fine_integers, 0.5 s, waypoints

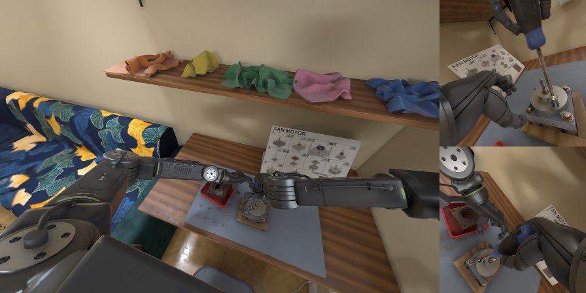R 423 -20 253, -3 0 -100, 96 28 -3, 24, tips 13 19 104, 20 59 106, 5 53 105, -8 36 47, -18 35 43. L 478 29 139, -4 -45 -89, -63 70 -33, 49, tips 13 -8 104, 20 -70 106, 5 -70 105, -8 -34 55, -18 -33 50. Base. Camera 131 27 753, 66 23 -71, 33 -94 0
42317,-2017,25270,-18784,-24938,288,2426,1266,1920,10434,2045,5903,10571,499,5307,10512,-831,3581,4722,-1839,3529,4291,47801,2886,13886,9479,-27201,6339,4891,1262,-847,10449,1968,-6987,10560,538,-7007,10536,-807,-3388,5547,-1801,-3261,4999,0,0,0

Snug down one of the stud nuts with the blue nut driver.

42320,-2019,25278,-18785,-24938,292,3824,1264,1380,10433,2029,6452,10572,498,6406,10516,-825,3460,5368,-1792,3208,4917,47800,2871,13884,9479,-27202,6342,4956,1265,-854,10450,1969,-7003,10561,539,-7022,10538,-810,-3383,5521,-1787,-3262,5007,0,2,2
